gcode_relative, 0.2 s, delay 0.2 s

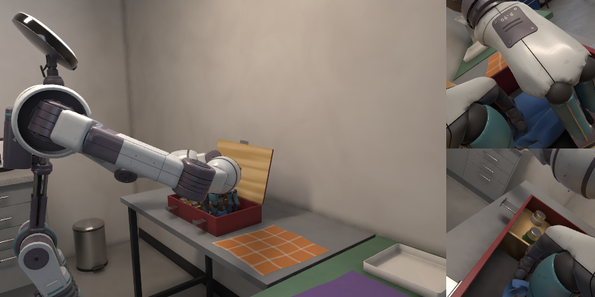R 642 -24 882, 0 0 -100, -18 98 0, 24, tips 21 36 153, 30 80 155, 6 80 154. L 738 -5 882, 0 0 -100, -17 99 0, 22, tips 22 -37 153, 30 -79 155, 6 -79 155. Base. Camera -75 -1516 1493, 46 87 -18, 88 -47 -3

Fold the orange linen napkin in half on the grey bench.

T1 G91 G1 X1.8 Y-17.8 Z23.2 A0.1 B-0.1 C-5.4 S27.9
T1 M100 (thumb) 0.0 -3.8 0.4
T1 M100 (index) 0.0 3.6 0.0
T1 M100 (middle) 0.0 4.2 0.0
T2 G91 G1 X3.8 Y-2.7 Z14.3 A0.3 B-0.3 C3.8 S24.1
